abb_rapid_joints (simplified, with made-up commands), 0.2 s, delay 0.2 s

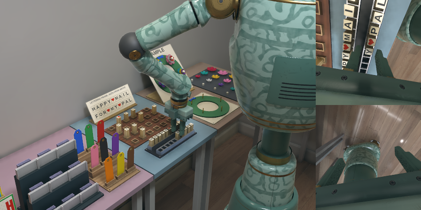R joints 9 -3 -12 85 37 -114 49, 379 -161 85, 0 0 -100, 0 -100 0, 110. L joints -18 65 -46 112 45 -60 32, 137 361 56, 0 0 -100, -59 -80 0, 32. Torso joints 537. Base. Camera -1210 314 924, 87 8 -49, 10 -99 1
T_ROB_R: MoveAbsJ [8.6,-2.6,-11.8,85.1,36.5,-113.8,49.5], v10, fine, tool0;
T_ROB_R: g_MoveTo 110.0;
T_ROB_L: MoveAbsJ [-17.5,65.3,-45.6,112.0,44.6,-59.7,32.3], v10, fine, tool0;
T_ROB_L: g_MoveTo 31.7;
Set_torso [537.3];
Set_base [0.0,0.0,0.0];

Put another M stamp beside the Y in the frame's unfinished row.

T_ROB_L: MoveAbsJ [-15.9,75.3,-49.3,111.7,47.1,-49.3,7.1], v200, fine, tool0;
